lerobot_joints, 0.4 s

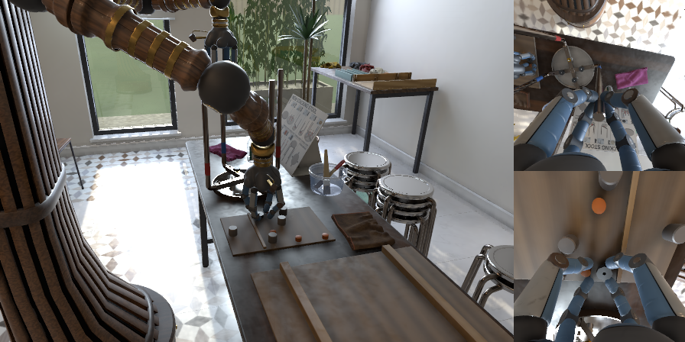R joints 31 66 -119 84 65 -61 -70, 624 -104 28, 0 0 -100, -73 68 0, 40, tips 0 -30 179, 30 -1 178, 0 30 179, -30 0 179. L joints 66 85 -90 122 86 -93 21, 571 314 423, 0 0 -100, -82 57 0, 14, tips 0 16 179, 17 0 179, 0 -17 180, -17 0 179. Torso joints 501. Base. Camera 301 -1199 685, 24 88 -40, 96 -26 1
{"right_j1.pos": 30.9, "right_j2.pos": 65.6, "right_j3.pos": -118.8, "right_j4.pos": 84.4, "right_j5.pos": 64.8, "right_j6.pos": -61.4, "right_j7.pos": -70.4, "right_grip.pos": 21, "right_thumb_x.pos": 0.0, "right_thumb_y.pos": -29.6, "right_thumb_z.pos": 178.5, "right_index_x.pos": 30.0, "right_index_y.pos": -0.6, "right_index_z.pos": 178.5, "right_middle_x.pos": -0.4, "right_middle_y.pos": 30.4, "right_middle_z.pos": 179.1, "right_ring_x.pos": -29.7, "right_ring_y.pos": 0.2, "right_ring_z.pos": 178.7, "left_j1.pos": 65.8, "left_j2.pos": 85.1, "left_j3.pos": -89.5, "left_j4.pos": 121.9, "left_j5.pos": 86.0, "left_j6.pos": -93.1, "left_j7.pos": 20.9, "left_grip.pos": 7, "left_thumb_x.pos": 0.0, "left_thumb_y.pos": 16.2, "left_thumb_z.pos": 178.7, "left_index_x.pos": 16.9, "left_index_y.pos": 0.4, "left_index_z.pos": 178.6, "left_middle_x.pos": 0.4, "left_middle_y.pos": -17.3, "left_middle_z.pos": 179.5, "left_ring_x.pos": -16.8, "left_ring_y.pos": 0.0, "left_ring_z.pos": 179.1, "t1.pos": 500.7, "forward.pos": 0.0, "left.pos": 0.0, "turn_left.pos": 0.0}

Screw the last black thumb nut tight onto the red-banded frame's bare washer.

{"right_j1.pos": 30.9, "right_j2.pos": 65.6, "right_j3.pos": -118.7, "right_j4.pos": 84.5, "right_j5.pos": 64.8, "right_j6.pos": -61.4, "right_j7.pos": -70.4, "right_grip.pos": 16, "right_thumb_x.pos": 0.0, "right_thumb_y.pos": -25.3, "right_thumb_z.pos": 177.1, "right_index_x.pos": 23.8, "right_index_y.pos": 0.0, "right_index_z.pos": 175.9, "right_middle_x.pos": -0.2, "right_middle_y.pos": 22.8, "right_middle_z.pos": 176.0, "right_ring_x.pos": -22.7, "right_ring_y.pos": 0.2, "right_ring_z.pos": 176.0, "left_j1.pos": 65.8, "left_j2.pos": 85.1, "left_j3.pos": -89.5, "left_j4.pos": 121.8, "left_j5.pos": 86.0, "left_j6.pos": -93.1, "left_j7.pos": 21.0, "left_grip.pos": 0, "left_thumb_x.pos": -2.0, "left_thumb_y.pos": 4.3, "left_thumb_z.pos": 171.7, "left_index_x.pos": 3.9, "left_index_y.pos": -0.7, "left_index_z.pos": 171.5, "left_middle_x.pos": -1.6, "left_middle_y.pos": 0.7, "left_middle_z.pos": 169.5, "left_ring_x.pos": 1.2, "left_ring_y.pos": 0.9, "left_ring_z.pos": 169.1, "t1.pos": 500.7, "forward.pos": -0.1, "left.pos": 0.0, "turn_left.pos": 0.0}
